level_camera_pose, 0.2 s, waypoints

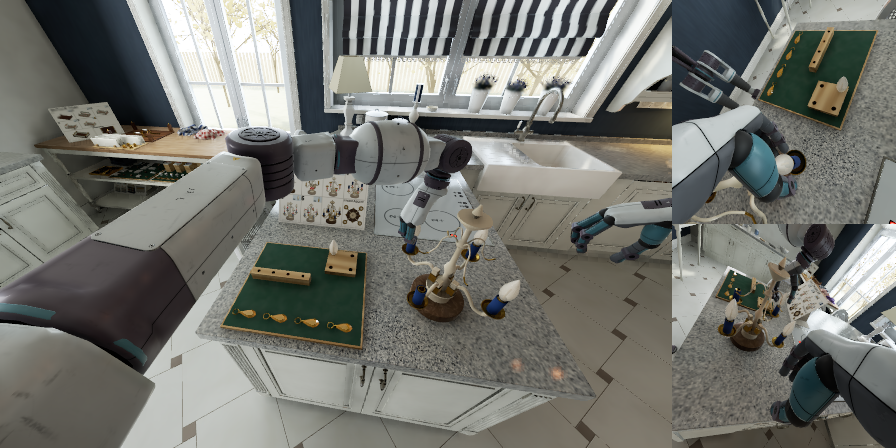R 678 418 399, 0 100 0, -82 1 57, 46, tips 21 25 153, 30 91 154, 6 92 154. L 256 471 551, 29 91 30, 62 -42 66, 43, tips 22 -26 153, 30 -90 154, 6 -89 154. Base. Head 13 40. Camera 696, 0 64 77, 100 0 0
R669604350500600500418501557046t500500500i500500500m500500500 L564618388529591530562458566043t500500500i500500500m500500500 B500500500 E500500

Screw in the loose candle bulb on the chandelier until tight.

Ri500499500 L564618388509591541520458589043 E499500
